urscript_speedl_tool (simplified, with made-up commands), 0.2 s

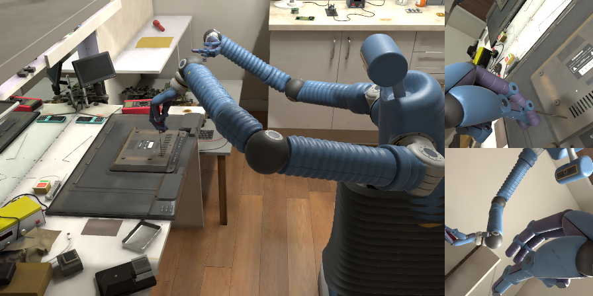R -119 650 1883, -61 -14 -78, 79 0 -62, 34, tips 15 17 144, 24 66 142, 7 66 142, -8 32 70. L -224 756 1393, -3 99 -17, 100 3 1, 0, tips 15 -48 143, 23 -38 141, 5 -45 142, -9 -36 58. Camera 952, -1 52 85, 100 3 0

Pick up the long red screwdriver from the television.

right: speedl(in_tool([0.004, -0.004, 0.004, 0.00, 0.00, 0.00]), a=5)
right: rq_move(179)
right: set_thumb([0.000, 0.000, 0.000])
right: set_index([0.000, 0.000, 0.000])
right: set_middle([0.000, 0.000, 0.000])
right: set_ring([0.000, 0.000, 0.000])
left: speedl(in_tool([-0.096, 0.095, 0.023, -0.24, -0.05, -1.40]), a=5)
left: rq_move(255)
left: set_thumb([0.000, 0.000, 0.000])
left: set_index([0.000, 0.000, 0.000])
left: set_middle([0.000, 0.000, 0.000])
left: set_ring([0.000, 0.000, 0.000])
